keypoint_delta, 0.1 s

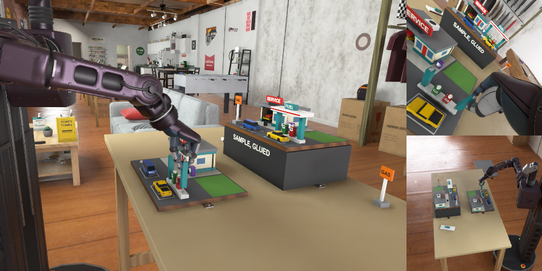R -38 237 654, 0 100 0, 91 0 41, 1, tips 13 31 104, 13 51 105, 6 38 52, -8 34 48, -18 34 43. Base. Camera 1187, 1 25 97, 100 -3 0

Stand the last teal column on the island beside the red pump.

R500501500504501502496501499t501512496i502490497m500500500r500500500l500500500 B500500500
